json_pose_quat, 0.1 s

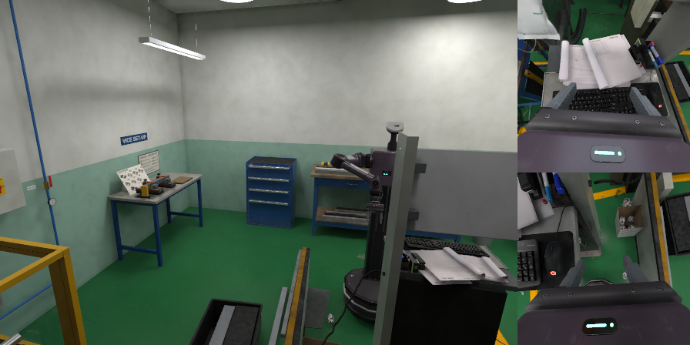R 458 -136 246, 47 -1 -88, -2 -100 0, 71. L 479 324 395, 68 -17 -72, -18 -98 7, 101. Base. Camera 2391 -457 1052, -94 -24 -25, -25 97 0
{"right": {"position": [0.458, -0.136, 0.246], "rotation": [0.004, 0.971, -0.009, 0.240], "gripper": 0.071}, "left": {"position": [0.479, 0.324, 0.395], "rotation": [0.063, 0.924, -0.070, 0.372], "gripper": 0.101}, "base": [0.000, 0.000, 0.000]}

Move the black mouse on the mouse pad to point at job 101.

{"right": {"position": [0.463, -0.097, 0.234], "rotation": [0.003, 0.969, -0.010, 0.246]}, "left": {"position": [0.491, 0.350, 0.434], "rotation": [0.082, 0.898, -0.092, 0.423], "gripper": 0.110}}
